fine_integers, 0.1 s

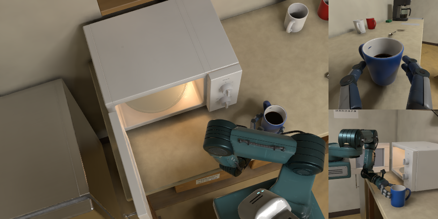R 377 -118 62, 49 -84 -24, -86 -51 1, 75, tips 0 -44 125, 10 46 125, -10 46 125. Camera -104 316 1523, 41 -6 -91, -30 -95 -7
37696,-11840,6235,18108,-10187,14122,7479,0,-4364,12509,967,4555,12510,-967,4554,12511

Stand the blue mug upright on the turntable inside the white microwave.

38207,-12627,5769,17960,-10278,14191,9534,0,-5638,12234,967,5479,12361,-967,5478,12362
